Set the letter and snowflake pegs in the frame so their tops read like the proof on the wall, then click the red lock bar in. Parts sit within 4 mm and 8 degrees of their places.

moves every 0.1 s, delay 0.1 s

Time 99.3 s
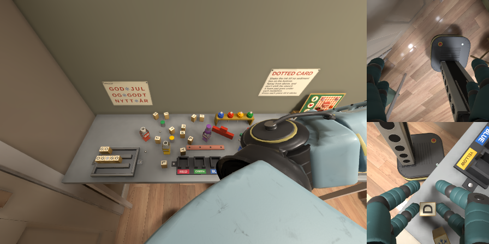C551 R582637303455581462436500577018t519483631i519517631m481519631r481481631e602528282 L414575223500600500569500572112t519566631i519434631m481434631r481566631e401540151 E454550

R498495499t500504499i500493498m500490497r500510497
R493488500500497500500t500496501i500506502m500499500r500502500
R477474501500490500500
R459463502500480500500m500498500
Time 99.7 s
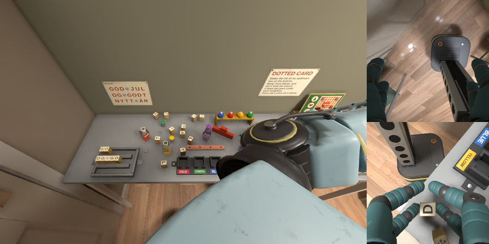C551 R581635303455581462435500576005t519488629i519509629m481518631r481482631e602527282 L414575223500600500569500572112t519566631i519434631m481434631r481566631e401540151 E454550

R440462503501471499500r500504500
R427469503501464499500t500500501m500497500
R420481503500461500500
R417491503500459500500m500496499r500504499
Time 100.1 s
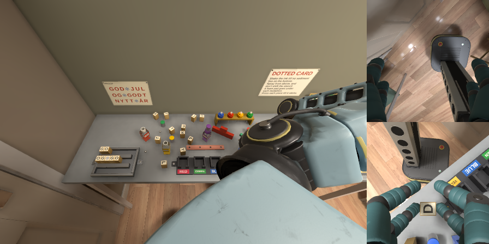C551 R566625304467582453418500557017t519483631i519516631m481519632r481482632e598519285 L414575223500600500569500572112t519566631i519434631m481434631r481566631e401540151 E454550

R416497504500459501500m500495499r500505499
R416499504501459501500r500505498
R415500505501459502500
R415500505502459502500m500494498r500505498
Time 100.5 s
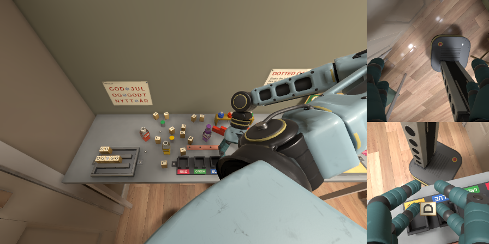C551 R541622304492582443401502515016t519484631i519516631m481519632r481482632e595528306 L414575223500600500569500572112t519566631i519434631m481434631r481566631e402540150 E454550

R414500506502459502500r500505498
R414500506502459502500
R414499506502460502500m500494498r500506498e403592548
R414499506502459502500m500493498e390572534
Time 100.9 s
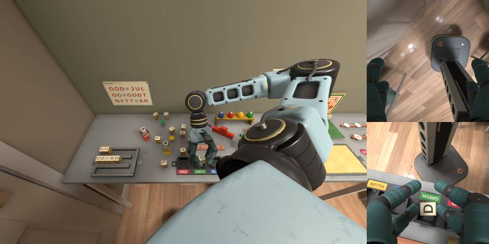C551 R515623306518582445405501470016t519484631i519516631m481518632r481482631e579557330 L414575223500600500569500572112t519566631i519434631m481434631r481566631e402540150 E454550

R414499505502459502500e383542524
R414499505502458501500r500507498e380513515
R414498505502458501500m500493497e381487506
R415498507502458501500e384468495
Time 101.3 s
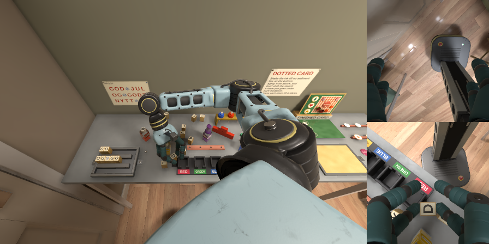C551 R489623308538582458427499432016t519484631i519516631m481518632r481482631e545575339 L415575223500600500569500572112t519566631i519434631m481434631r481566631e402540150 E454550

R415499508502458502500m500492497e388459481
R416501509502459502500r500508497e395455466
R419508510502460503500e402466451
R425516510502463503500e416484440
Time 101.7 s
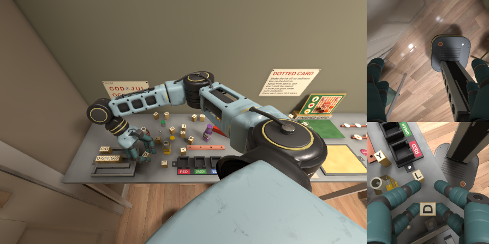C551 R463623311552583478464498407016t519484631i519516631m481518631r481482631e509565335 L415575223500600500569500572112t519566631i519434631m481434631r481566631e402540150 E454550

R442519508502471503500m500492497r500509497
R462518505502480503500m500491497
R481512503
hold
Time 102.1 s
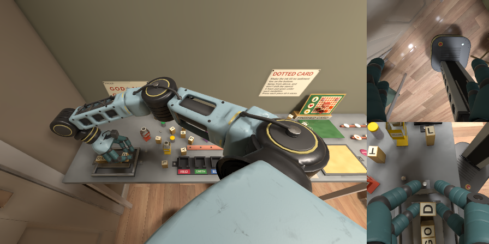C551 R443628314555583497497499400016t519484631i519516631m481518631r481482631e487563319 L415575223500600500569500572112t519566631i519434631m481434631r481566631e403540150 E454550

hold
Rr500510497
Rm500490497
hold
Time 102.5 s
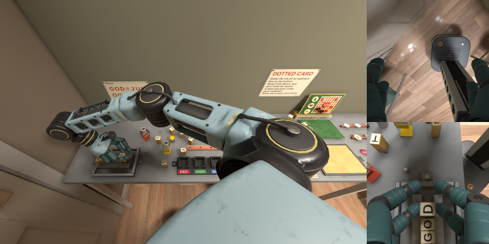C551 R441630314554584500501500400016t519484631i519516631m481518631r481482631e485563316 L415575223500600500569500572112t519566631i519434631m481434631r481566631e402540150 E454550

hold
R501500501
R501501501r500511497
R501505500m500489497
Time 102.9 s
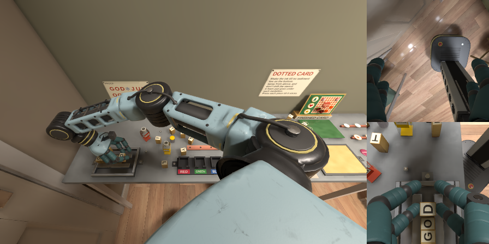C551 R440630314554584501501500400016t519484631i519516631m481518631r481482631e485563316 L415575223500600500569500572112t519566631i519434631m481434631r481566631e402540150 E454550

R501509500
R501512500
R501513500
R499511500r500512496
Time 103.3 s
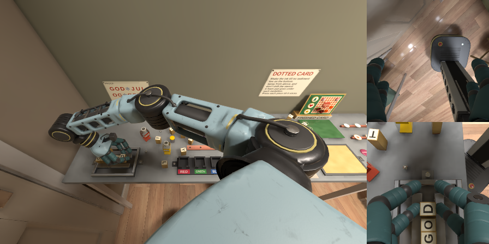C551 R440633314554584501501500400016t519484631i519516631m481518631r481482632e484565315 L415575223500600500569500572112t519566631i519434631m481434631r481566631e403540150 E454550

R497507500m500488496
R496504500
hold
R499500500
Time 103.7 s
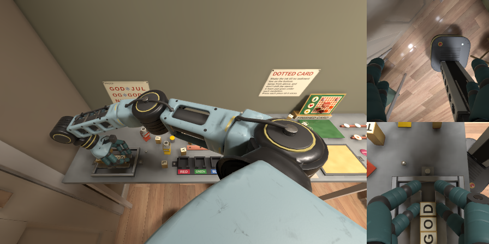C551 R439636314554584500501500400016t519484631i519516631m481518632r481482632e483567312 L415575223500600500569500572112t519566631i519434631m481434631r481566631e403540150 E454550

hold
hold
Rm500487496r500513495
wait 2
Rt500492500i500508500m500495496r500505496
Rm500496496r500504496
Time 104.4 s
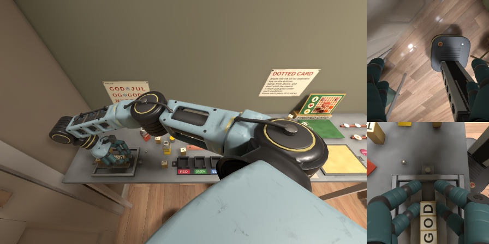C551 R438636314554584501501500400017t519484631i519516631m481518632r481483631e482567311 L415575223500600500569500572112t519566631i519434631m481434631r481566631e402540150 E454550

Rm500497497r500503497
Rm500498498r500502498
Rm500499499r500501499
Rm500500499r500500499
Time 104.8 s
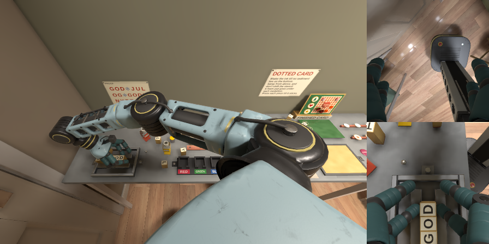C551 R438636314554584501501500400032t519476631i519524631m481519630r481481629e482567311 L415575223500600500569500572112t519566631i519434631m481434631r481566631e402540150 E454550

Rm500501500r500499500
Rm500501500r500499500
Rm500502500r500498501
R502498500m500504501r500497501
Rr500496502
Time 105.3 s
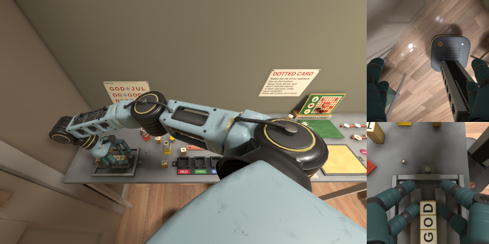C551 R438636314554584501501500400032t519476631i519524631m481520629r481480629e482567311 L415575223500600500569500572112t519566631i519434631m481434631r481566631e403540150 E454550

hold
R502496500m500502501
R502493500m500501501
R502482500
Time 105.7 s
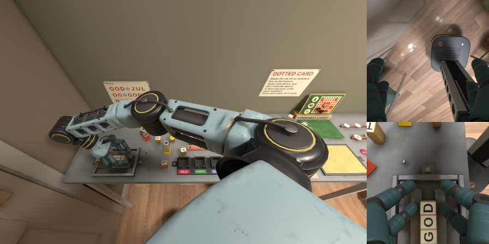C551 R438635314554584501501500400032t519476631i519524631m481523630r481476631e482567311 L415575223500600500569500572112t519566631i519434631m481434631r481566631e403540150 E454550

R503466500
R511452502500502502500e514472528
R526444506500505504500e530457544
R546450512500509506500e551449556 Le500499501
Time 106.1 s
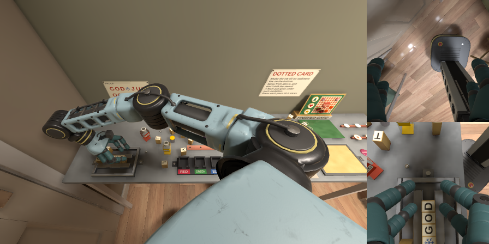C551 R439627315553585501501500400032t519476631i519524631m481524631r481476631e484562315 L415575223500600500569500572112t519566631i519434631m481434631r481566631e403540150 E454550

R567463517500513508500e571454560
R581478520500516509500e587466556
R588488520500517510500
R590494520501518510500
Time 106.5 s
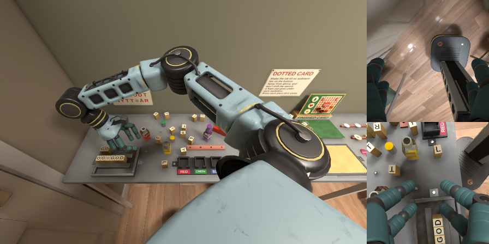C551 R455614319545589497490501400032t519476631i519524631m481524631r481476631e504547334 L415575223500600500569500572112t519566631i519434631m481434631r481566631e403540150 E454550

R589496520501518510500
R589497520502518510500
R589498521503518510500
R590498520504518510500
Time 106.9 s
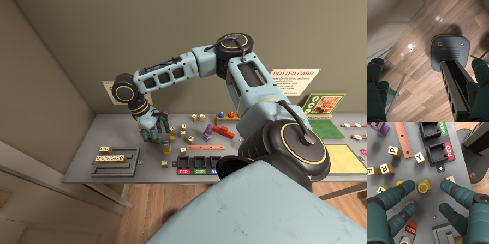C551 R482612326533594491471500404032t519476631i519524631m481524631r481476631e538545343 L415575223500600500569500572112t519566631i519434631m481434631r481566631e402540150 E454550

R590498520504518510500
R590498520505518509500
R590498520505517509500
R590498520506517508500
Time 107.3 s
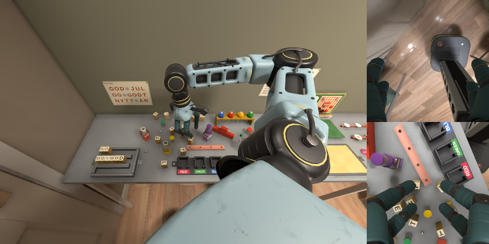C551 R509611333519598489453499412032t519476631i519524631m481524631r481476631e575551333 L415575223500600500569500572112t519566631i519434631m481434631r481566631e402540150 E454550

R590499519507518508500e568528408
R590499519508518507500e551527407
R590499519508518507500
R591499518508518507500e525509416
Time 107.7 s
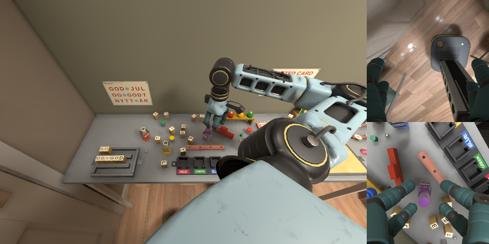C551 R536611340506600494437499422032t519476631i519524631m481524631r481476631e599560306 L414575223500600500569500572112t519566631i519434631m481434631r481566631e402540150 E454550

R592498518508518507500
R592498519509518506500
R592497519510517505500e503505449
R592498519510517505500e499509462
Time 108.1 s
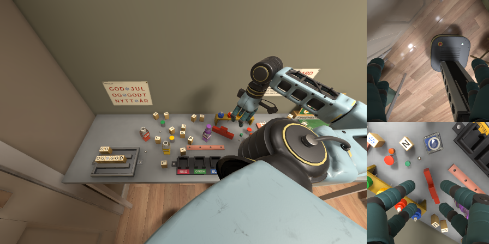C551 R564611347497600501424498435032t519476631i519524631m481524631r481476631e606563282 L414575223500600500569500572112t519566631i519434631m481434631r481566631e402540151 E454550

R592499518510518505500e499501470
R591500517510518505500e503468479
R592499517511518504500e504458488
R592498518512518503500
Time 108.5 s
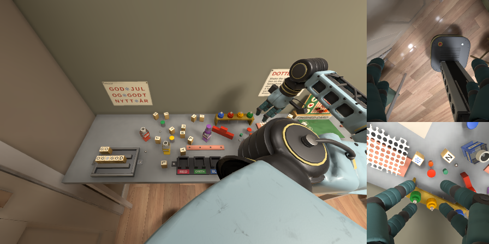C551 R591611354491599512413498451032t519476631i519524631m481524631r481476631e606563271 L414575223500600500569500572112t519566631i519434631m481434631r481566631e401540150 E454550

R592497519513518502500
R592508518512518502500
R591524517512519501500
R589540516512518501500
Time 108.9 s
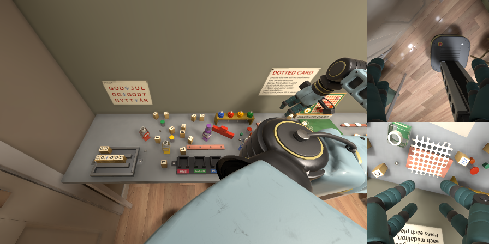C551 R620609360489596526405498468032t519476631i519524631m481524631r481476631e607555272 L414574223500600500569500572112t519566631i519434631m481434631r481566631e402539151 E454550

R585552515512518500500
R572550512510515499500
R552539508507511499500
R531524504504507498500
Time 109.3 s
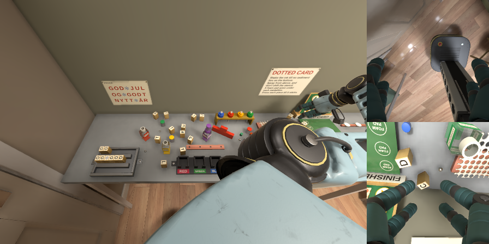C551 R646623366492592539401498485032t519476631i519524631m481524631r481476631e605564283 L414574223500600500569500572112t519566631i519434631m481434631r481566631e401539151 E454550

hold
R507504500
hold
R501500500
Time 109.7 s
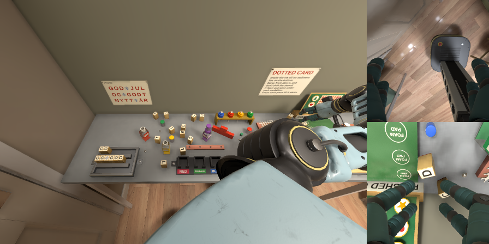C551 R654629367495590542400499491032t519476631i519524631m481524631r481476631e603568290 L414574223500600500569500572112t519566631i519434631m481434631r481566631e401539150 E454550

hold
hold
R499502499
R499505499500501500500
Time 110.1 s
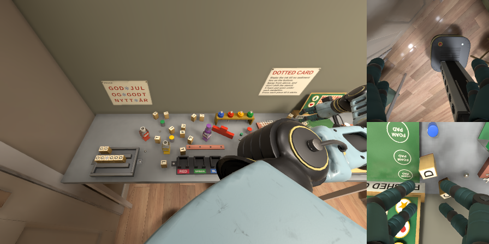C551 R654630367496590542400500491032t519476631i519524631m481524631r481476631e603568290 L414574223500600500569500572112t519566631i519434631m481434631r481566631e401539151 E454550

R499512499
R499518499
R499518499
R499514499
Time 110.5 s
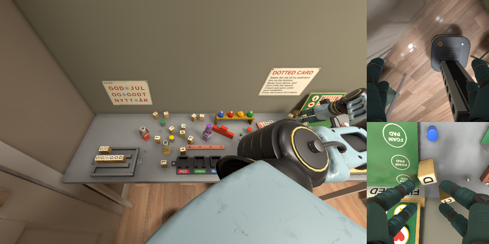C551 R654634367496590542400500492032t519476631i519524631m481524631r481476631e603569291 L414574223500600500569500572112t519566631i519434631m481434631r481566631e401539151 E454550

hold
R500503499
hold
hold
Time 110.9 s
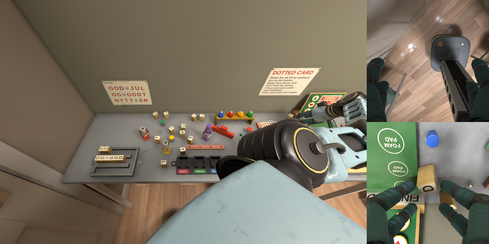C551 R654636367496590542400500492032t519476631i519524631m481524631r481476631e602571292 L414574223500600500569500572112t519566631i519434631m481434631r481566631e401539151 E454550

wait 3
R499499499
hold
hold
R499498499
hold
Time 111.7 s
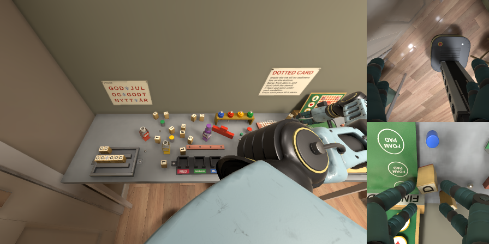C551 R654637367496590542400500492032t519476631i519524631m481524631r481476631e602571292 L414574223500600500569500572112t519566631i519434631m481434631r481566631e401539151 E454550

hold
hold
Rt500506500i500495500m500495500r500506500
hold
Rt500506500i500495500m500495500
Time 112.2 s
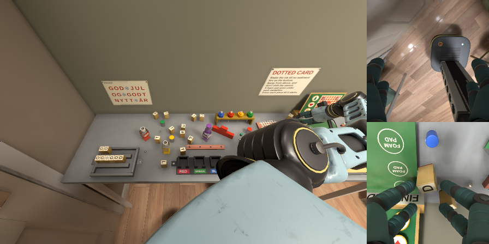C551 R654636367496590542400500492031t519477631i519523631m481523631r481477631e602571291 L414574223500600500569500572112t519566631i519434631m481434631r481566631e401539151 E454550

Rt500504500i500495500m500495500r500505500
Rt500502499i500497499m500498499r500503499
Rt500505498i500492498m500494498r500507498
Rt500507497i500490496m500492496r500509496
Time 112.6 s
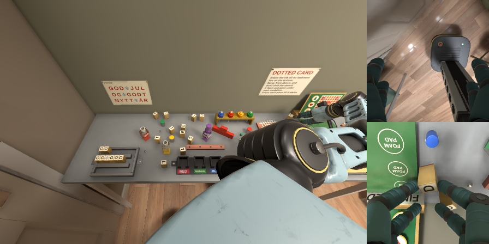C551 R654636367496590542400500492022t519482632i519520631m481517631r481483631e602571291 L414574223500600500569500572112t519566631i519434631m481434631r481566631e401539151 E454550

R498495500m500493497r500507497
R494488500t500507498i500489496m500494498r500505498
R480473501500497500500m500497500
R463458502500494500500i500489497
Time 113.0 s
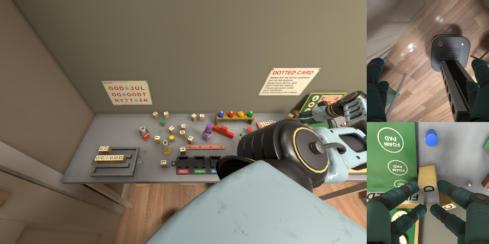C551 R653635367496591542400500492020t519483631i519519631m481510628r481491628e602570290 L414574223500600500569500572112t519566631i519434631m481434631r481566631e401539150 E454550

R443444503500491500500
R427439503501489500500
R416445504501487501500
R412457504501487501500
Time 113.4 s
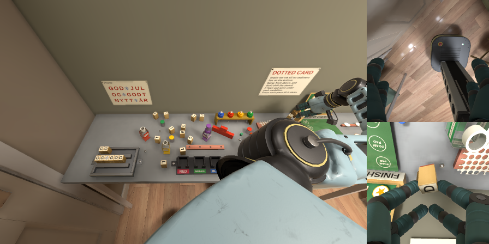C551 R639621368494591542401500485020t519483631i519519631m481509628r481492628e605564278 L414574223500600500569500572112t519566631i519434631m481434631r481566631e401539151 E454550

R411474504500486501500
R411487505500486501500
R411495505500486502500
R411498505501486502500
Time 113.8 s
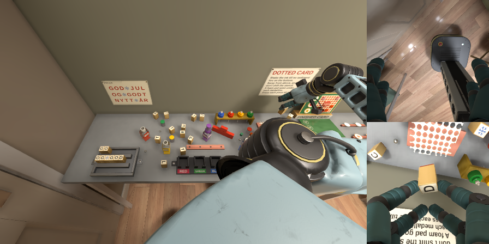C551 R612610370489590541404501471020t519483631i519519631m481509628r481492628e606559271 L414574223500600500569500572112t519566631i519434631m481434631r481566631e401539151 E454550

R411499505501486502500
R411500505501486502500
R411500504500486501500e500499525
R411500505500486501500e499500532
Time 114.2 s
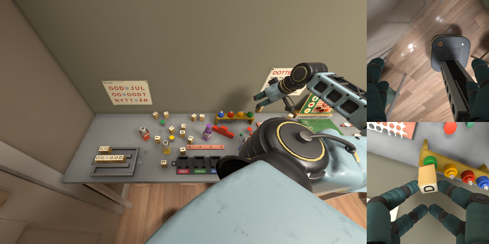C551 R584610371482590540409500458020t519483631i519519631m481509628r481492628e607558274 L414574223500600500569500572112t519566631i519434631m481434631r481566631e401539151 E454550

R411499505500486501500e497501539
R412499505501487502500
R412499503501487502500
R413499501501487502500
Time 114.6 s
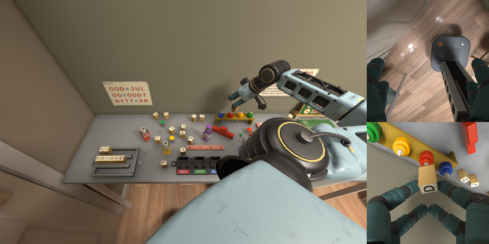C551 R556611373476590537416500445020t519483631i519519631m481509628r481492628e606558285 L414575223500600500569500572112t519566631i519434631m481434631r481566631e402540150 E454550

R414499494500486501500e485496552
R415499486500486501500e482498550
R417499477500486501500
R418499471501487501500
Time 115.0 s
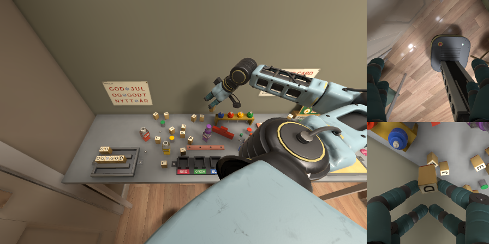C551 R529611371470590533425500434020t519483631i519519631m481509628r481492628e602557301 L414575223500600500569500572112t519566631i519434631m481434631r481566631e402540150 E454550

R419499467501487502500
R419499465500487502500
R420499465500486502500
R420499465500486501500
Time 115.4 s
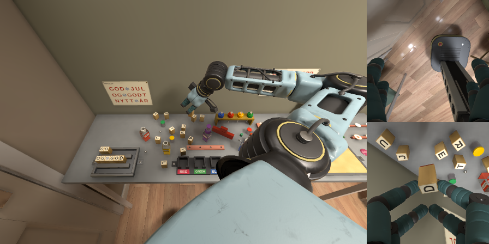C551 R503610362465589529435500424020t519483631i519519631m481509628r481492628e593555317 L414575223500600500569500572112t519566631i519434631m481434631r481566631e402540150 E454550

R420499465500486501500
R419499465500486501500e434491546 Le500500501
R419499465500487502500
R420499466500487502500
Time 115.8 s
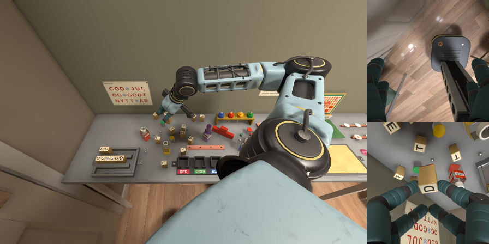C551 R478611351461589523447499415020t519483631i519519631m481509628r481492628e575552333 L414575223500600500569500572112t519566631i519434631m481434631r481566631e402540150 E454550

R420500466500487502500
R420503466500487501500
R420514465500487501500e416501511
R420527465501487501500e415508503 Le500500499
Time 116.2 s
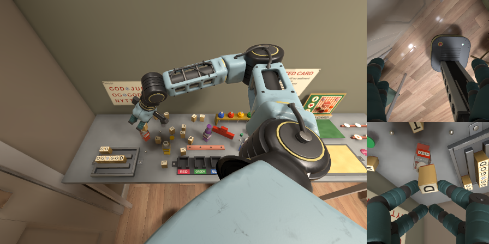C551 R453611340457589518460499409020t519483631i519519631m481509628r481492628e551550343 L415575223500600500569500572112t519566631i519434631m481434631r481566631e402540150 E454550

R423542467501487502500e419516495
R429549469500488502500
R446543476500491502500
R465531484500494502500
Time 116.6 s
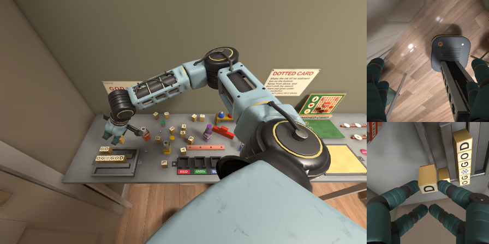C551 R428622330455589512473499404020t519483631i519519631m481509628r481492628e525554342 L415575223500600500569500572112t519566631i519434631m481434631r481566631e402540150 E454550

R483517492
Rt500505499i500488496
R498502500
R500500501
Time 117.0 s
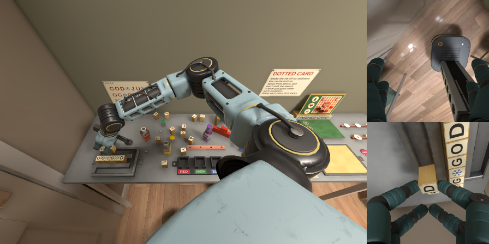C551 R419630325453588509478498403020t519483631i519519631m481509628r481492628e516559339 L415575223500600500569500572112t519566631i519434631m481434631r481566631e403540150 E454550

hold
hold
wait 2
R503500501
hold
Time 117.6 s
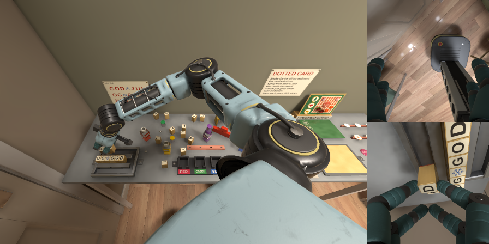C551 R419630325453588509478498403020t519482631i519519631m481509628r481492628e515559339 L415575223500600500569500572112t519566631i519434631m481434631r481566631e402540150 E454550

hold
R502499500
hold
hold
R501500500500499500500
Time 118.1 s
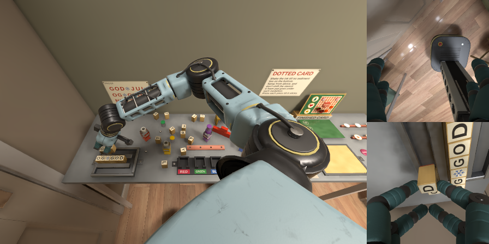C551 R419630326453588509478498403020t519482631i519519631m481509628r481492628e516559339 L415575223500600500569500572112t519566631i519434631m481434631r481566631e402540150 E454550

R501501500
R502505500
R502508500
R501512500
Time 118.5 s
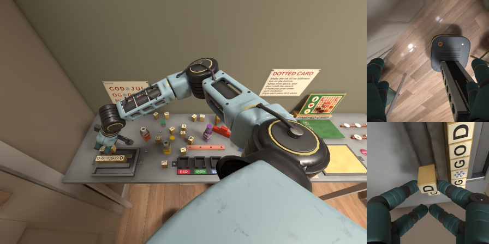C551 R419631326453588509479498402020t519482631i519519631m481509628r481492628e516559339 L415575223500600500569500572112t519566631i519434631m481434631r481566631e402540150 E454550

R500513500
R498511500
R496507500
R496504500
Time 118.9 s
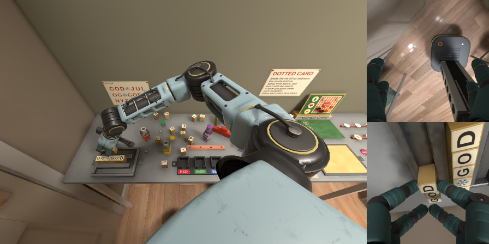C551 R419635326453588509479498402020t519482631i519519631m481509628r481492628e515561339 L415575223500600500569500572112t519566631i519434631m481434631r481566631e402540150 E454550

R497502499
hold
R500499500
hold
